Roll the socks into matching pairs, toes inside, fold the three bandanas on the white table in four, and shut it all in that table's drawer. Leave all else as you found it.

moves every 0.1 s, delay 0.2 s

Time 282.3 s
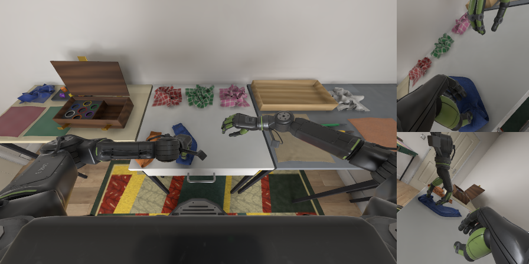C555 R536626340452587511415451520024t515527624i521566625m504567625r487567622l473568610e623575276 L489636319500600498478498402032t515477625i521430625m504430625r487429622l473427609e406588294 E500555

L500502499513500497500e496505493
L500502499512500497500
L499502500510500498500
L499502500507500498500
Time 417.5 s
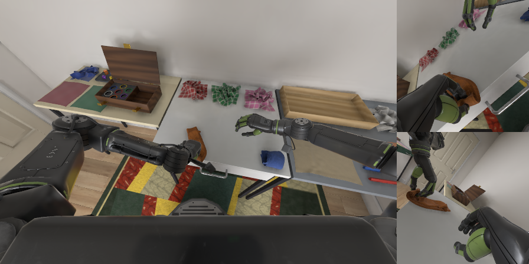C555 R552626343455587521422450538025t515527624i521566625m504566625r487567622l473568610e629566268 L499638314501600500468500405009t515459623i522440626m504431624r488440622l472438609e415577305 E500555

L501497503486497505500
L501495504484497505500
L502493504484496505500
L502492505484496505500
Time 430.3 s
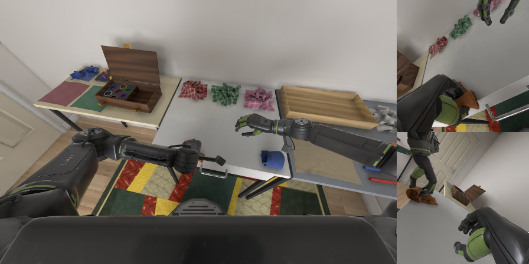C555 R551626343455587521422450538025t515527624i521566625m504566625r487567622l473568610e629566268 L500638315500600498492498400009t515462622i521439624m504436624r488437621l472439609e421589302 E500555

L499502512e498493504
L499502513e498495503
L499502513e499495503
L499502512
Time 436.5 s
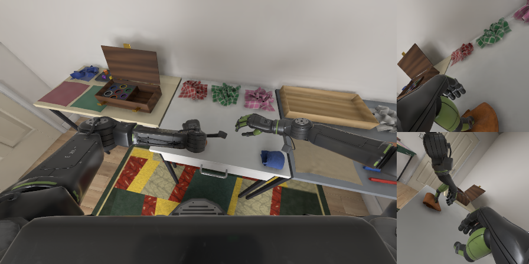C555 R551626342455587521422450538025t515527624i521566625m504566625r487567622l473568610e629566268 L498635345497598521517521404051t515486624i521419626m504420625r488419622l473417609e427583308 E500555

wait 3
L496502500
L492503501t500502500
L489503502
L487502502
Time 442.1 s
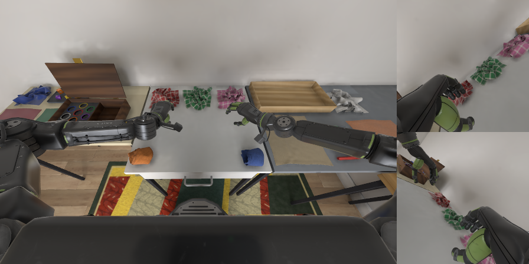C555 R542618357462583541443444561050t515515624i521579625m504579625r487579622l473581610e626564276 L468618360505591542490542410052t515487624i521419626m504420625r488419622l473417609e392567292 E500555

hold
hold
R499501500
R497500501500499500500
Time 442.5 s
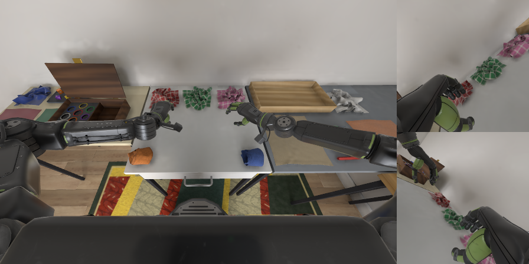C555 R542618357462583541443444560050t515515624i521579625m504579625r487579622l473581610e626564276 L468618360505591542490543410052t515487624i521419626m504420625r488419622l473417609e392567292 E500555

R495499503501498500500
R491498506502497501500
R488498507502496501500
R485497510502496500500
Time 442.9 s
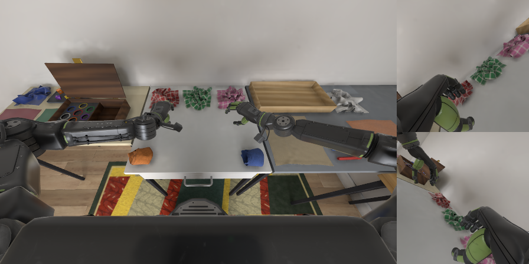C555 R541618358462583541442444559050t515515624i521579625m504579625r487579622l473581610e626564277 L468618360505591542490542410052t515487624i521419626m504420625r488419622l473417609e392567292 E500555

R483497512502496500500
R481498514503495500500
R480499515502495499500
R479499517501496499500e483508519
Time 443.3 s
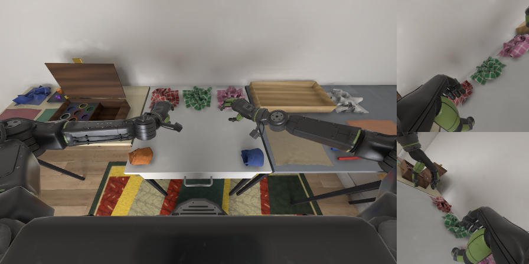C555 R535616363458581541439442554050t515515624i521579625m504579625r487579622l473581610e622567282 L468618360505591542490542410052t515487624i521419626m504420625r488419622l473417609e392567292 E500555

R479500519501498498500e481512518
R479504521500499498500e478516518
R478504525500501497500e475516520
R482504525499503497500e475515518
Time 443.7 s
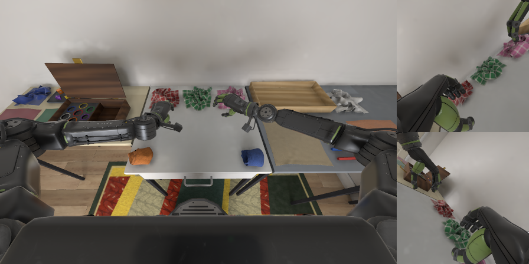C555 R526616369457581540435442549050t515515624i521579625m504579625r487579622l473581610e616572288 L468618360505591542490542410052t515487624i521419626m504420625r488419622l473417609e392567292 E500555

R486505525498505497500e476514515
R488505526498507498500e475515513
R490506525498509498500e475515511
R492506525498511499500e475514510
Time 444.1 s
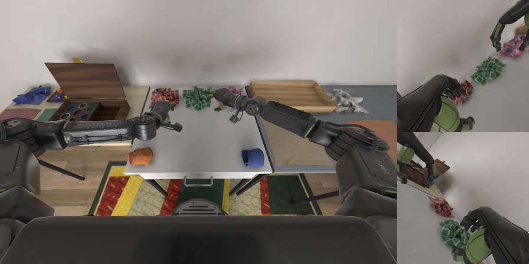C555 R518617380462584539435446553050t515515624i521579625m504579625r487579622l473581610e605578296 L468618360505591542490542410052t515487624i521419626m504420625r488419622l473417609e392567291 E500555

R494506524499512500500e476513508
R496507522499512500500e476513507
R498506520499512500500e477512506
R500506517498512500500e480510504
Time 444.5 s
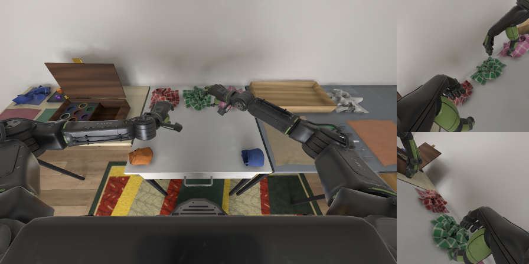C555 R514620391469586541443448564050t515515624i521579625m504579625r487579622l473581610e595584300 L468618359505591542490542410052t515487624i521419626m504420625r488419622l473417609e392567291 E500555

R501504514499511501500e482508504
R501504511499510501500e485507503
R500504509500508501500e487506502
R501503506500506501500e490504502
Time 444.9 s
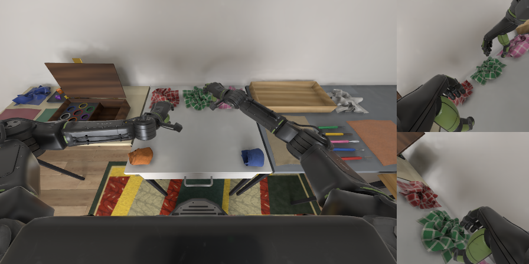C555 R514622399476587544455450574050t515515624i521579625m504579625r487579622l473581610e586589302 L468618359505591542490542410052t515487624i521419626m504420625r488419622l473417609e392567291 E500555

R501501503500504501500e494501501
R500501501
hold
R501501499
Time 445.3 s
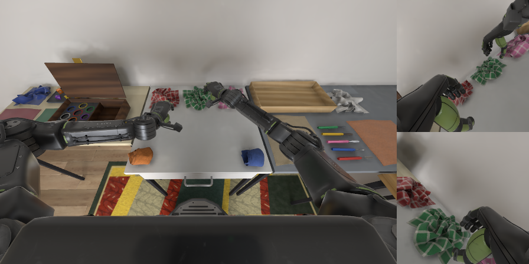C555 R515623403478587545463450578050t515515624i521579625m504579625r487579622l473581610e582591302 L468618359505591542490542410052t515487624i521419626m504420625r488419622l473417609e392567291 E500555

hold
hold
hold
Rt500493500i500507500m500507500r500507500l500507500 L505500506501501500500t500507500i500493500m500493500r500493500l500493500
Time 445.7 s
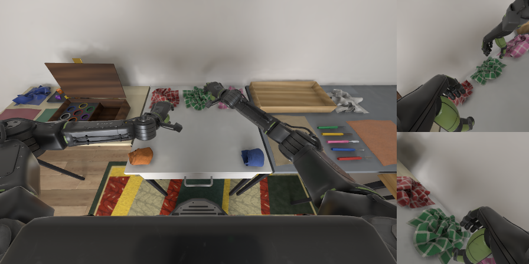C555 R514624403478587545463450578050t515515624i521579625m504579625r487579622l473581610e582591302 L468618359505591542490542410052t515487624i521419626m504420625r488419622l473417609e392567291 E500555

Rt500490500i500510500m500510500r500510500l500508499 L510501514501503500500t500509500i500491500m500491500r500491500l500494500
R500501500 L512501519501504500500
Rl500503499 L513501520501505500500l500497499
R500501500 L515501523502505499500
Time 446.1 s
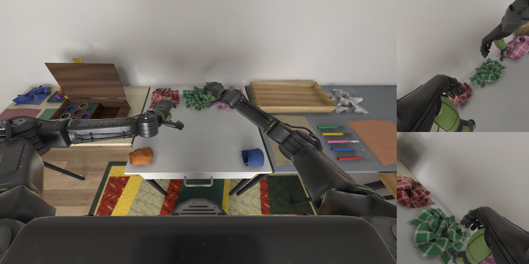C555 R515624403479587545463450578064t515508624i521587625m504587625r487587622l473588609e582591302 L471619364506590543487543411066t514494624i521412626m503413625r488412622l472411609e394568293 E500555

R500501500r500501500 L515502526502505499500e516498514
R500502500 L516503528502506500500
R500502501 L516503530502507500500
R499502501 L516503531502507499500
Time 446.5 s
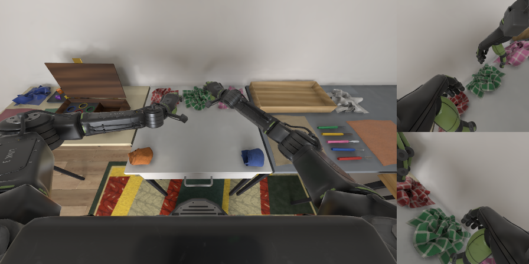C555 R514624403478587545463450578069t515505624i521589625m504589625r487589622l472590609e581591302 L477619375510589544481545413070t514496624i521411626m503411625r488411622l472408608e399568298 E500555

R499502501 L515504531502507499500
R500503501 L513507530502507499500e522502513
R500504502 L511510528502506499500e521502511
R499504502 L510511524502505499500
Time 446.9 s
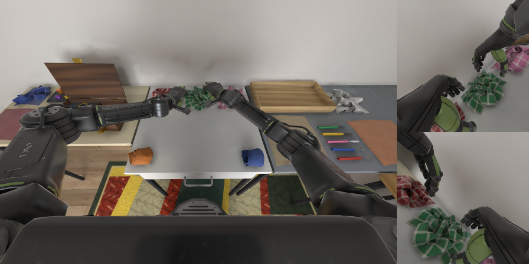C555 R514625404478587545463450578070t515505624i521589625m504589625r487590622l472590609e580591303 L484621388515588544472547416070t515496624i521411626m503411625r488411622l472408608e407568303 E500555

R499503501 L508511521502505500500
R499503501 L506510518502504500500
R499503501 L505508516502503499500
R500502500 L503505509501502499500
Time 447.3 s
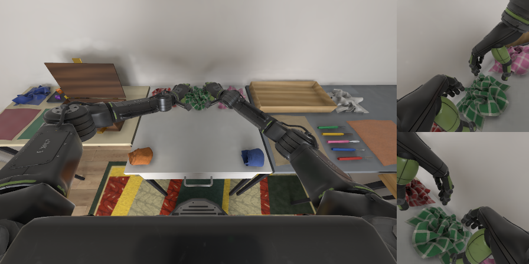C555 R514626405478587545463450578070t515505624i521589625m504589625r487590622l472590609e579591303 L488625399519587545465549420070t515496624i521411626m503411625r488411622l472408608e416570307 E500555

hold
hold
hold
L500501499
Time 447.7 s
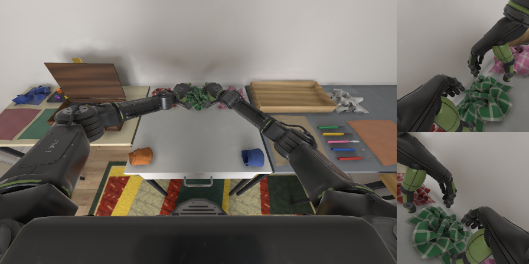C555 R513627405478587545463450578070t515505624i521589625m504589625r487590622l472590609e578591303 L489627403521587545464550421070t515496624i521411626m503411625r488411622l472408608e420572308 E500555

hold
R499503504 L502503504
R498506513 L505507512
R497509516 L505510514
R499512512 L503512511
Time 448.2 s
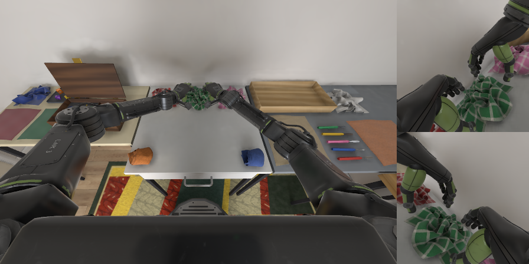C555 R513628406479587545463450578070t515505624i521589625m504589625r487590622l472590609e577590304 L489627403521587545464550421070t515496624i521411626m503411625r488411622l472408608e421573309 E500555

R500512506 L501512506
R500509503 L500510502
R501507500501501499500 L499508501
R500506499 L500506500
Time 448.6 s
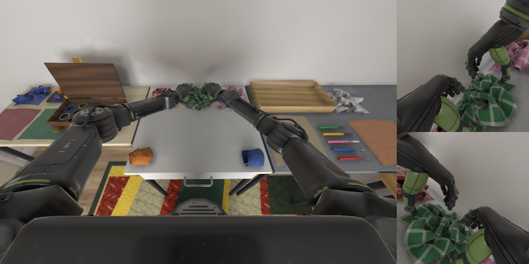C555 R513632412478587545463450578070t515505624i521589625m504589625r487590622l472590609e571587307 L491632408521587545464550421070t515496624i521411626m503411625r488411622l472408608e429576310 E500555

R499505498500500500500 L501504499
L500502499
hold
hold
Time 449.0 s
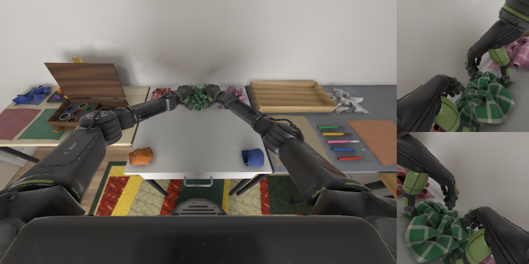C555 R513635413479587545463450578070t515505624i521589625m504589625r487590622l472590609e569588307 L490635409521587545464550421070t515496624i521411626m503411625r488411622l472408608e431578310 E500555

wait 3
R500500497 L500500498
hold
hold
L500500499
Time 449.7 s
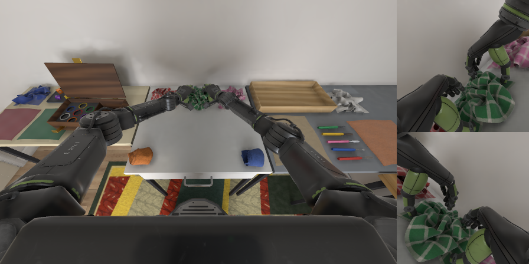C555 R513635412479587545463450578070t515505624i521589625m504589625r487590622l472590609e569588307 L490635409521587545464550421070t515496624i521411626m503411625r488411622l472408608e431579309 E500555

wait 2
R499501499 L500501499
R499502498 L500502499
R500503498 L500503498
R500504498 L500503498
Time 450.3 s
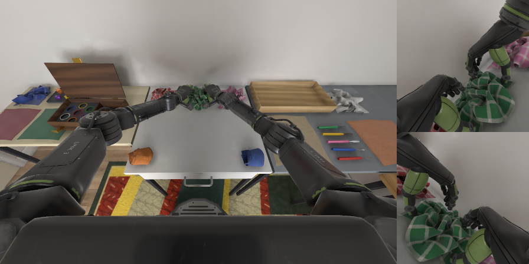C555 R513635412479587545463450578069t515505624i521589625m504589625r487590622l472590609e569588307 L490635409521587545464550421070t515496624i521411626m503411625r488411622l472408608e431579309 E500555

R500504498t500498501 L500503499
R500504498 L500504499
R501504495t501497501 L500504496
R501505491t501496500 L499504492t501501501
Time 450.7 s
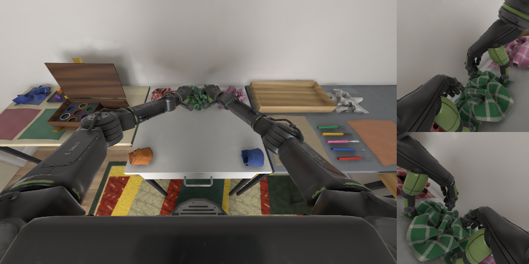C555 R513635413479587545463450578068t514506624i521589625m504589625r487590622l472590609e568588308 L490635409521587545464550421070t515496624i521411626m503411625r488411622l472408608e431579310 E500555

R501505487 L499504488
R501505483t501493499 L499503485
R502505479 L498503481t501505500
R503505476t501492499 L498504478t501507500
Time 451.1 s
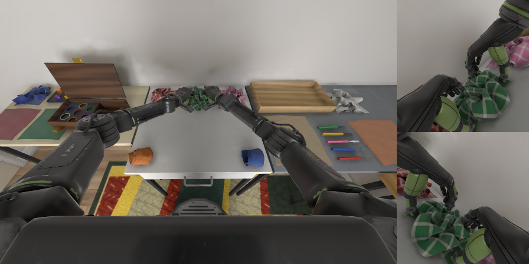C555 R513635409479587546463450578066t514508625i521589625m504589625r487590622l472590609e571591305 L490636406521587545464550421065t514491625i521411626m503411625r488411622l472408608e428580308 E500555

R503505472t502492499 L497504475t501507499
R503505469t502491499 L497504472500500501500t501508499
R503506467 L496504469t501509499
R504506465t501491500 L497504468
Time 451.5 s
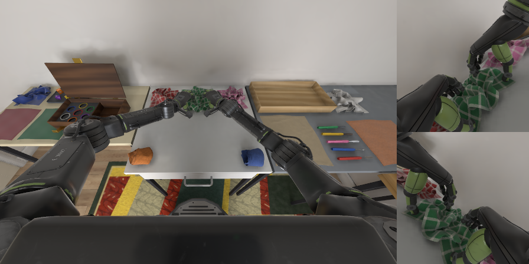C555 R514635399479586546463450578068t515507624i521589625m504589625r487590622l472590609e578599298 L489636397521587546464550421066t515492625i521411626m503411625r488411622l472408608e420582305 E500555

R503506465 L497505469t501508499
R503506467t500491500 L497505470
R503507471 L497505473t501508499
R503507474 L497505477
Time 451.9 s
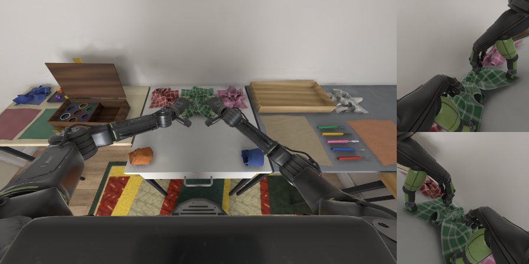C555 R515635386479586546463449578069t515505625i521589625m504589625r487590622l472590609e585606288 L488635384520587546464550421068t515494624i521411626m503411625r488411622l472408608e412585300 E500555

R503506478 L498505480t500508500
R502506482t501491499 L498505483
R501506486t501491499 L499505486t500508500
R501506488 L499505489
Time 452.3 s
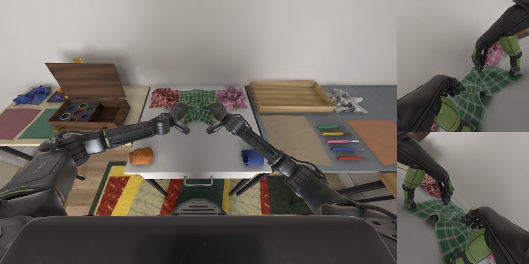C555 R516634376479586546464450578069t515505625i521589625m504589625r487590622l472590609e589609281 L487635376521587546464550421069t515495624i521411626m503411625r488411622l472408608e406586295 E500555

L499505493t501509499
hold
R501506498t501491498
hold
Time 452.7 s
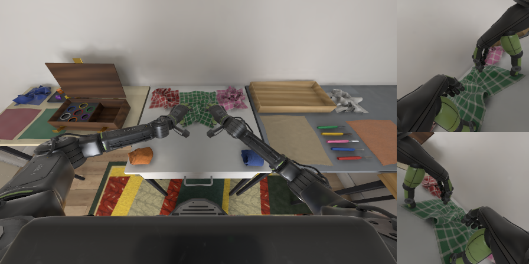C555 R516634373479586546463450578070t515504625i521589625m504589625r487590622l472590609e590611278 L487635372521587546464550421069t515495625i521411626m503411625r488411622l472408608e404587293 E500555

hold
R500505497t500492499
R500505494499499500500 L499504495
R500505491 L499504491
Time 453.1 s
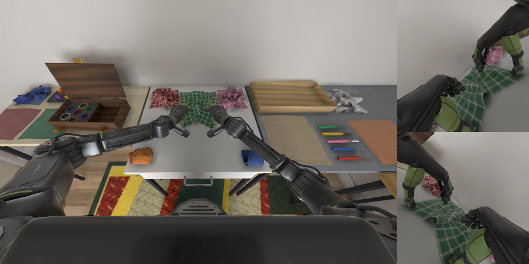C555 R517635372479586546463450578071t516503624i521589625m504589625r487590622l472590609e590611278 L487635372521587545464550421070t515496624i521411626m503411625r488411622l472408608e404587293 E500555

R500505489499500499500t500494500 L500504488
R500505487t500496500 L500504486
R501505485t501497500 L499504484499500500500
R502505482499500500500 L498504482t501506499
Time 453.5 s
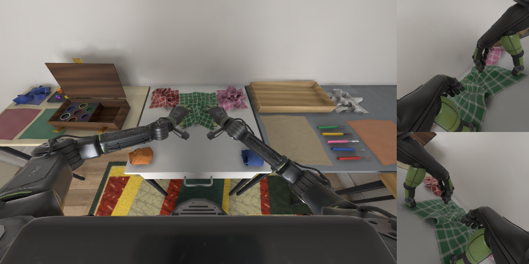C555 R516635369479587544462451579072t515503624i521589625m504589625r487590622l472590609e591611277 L487635369521587545464550421071t515497624i521411626m503411625r488411622l472408608e403587292 E500555

R504504479t502496499 L496504479
R507504476499500500500t501496499 L493504476499500500500
R510504473499500499500 L490504473t501505500
R513504471499500499500t500497500 L486504471499500501500t501504500
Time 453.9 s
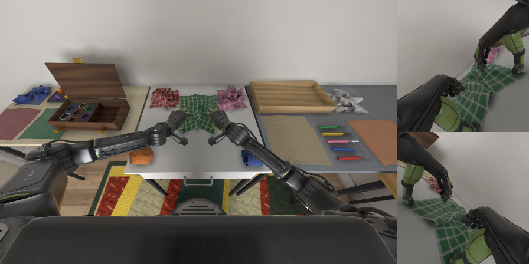C555 R518635362479588543463452579070t516504624i521589625m504589625r487590622l472590609e594612272 L486635361521587544464549421072t515498624i521411626m503411625r488411622l472408608e400588288 E500555

R517504469499500499500t500498500 L483504469499500501500t501503500
R519504467498500499500 L481504468498500501500t500502499
R518503467t500498500 L482503468
R517503468498500499500 L483503468499500501500t499503499
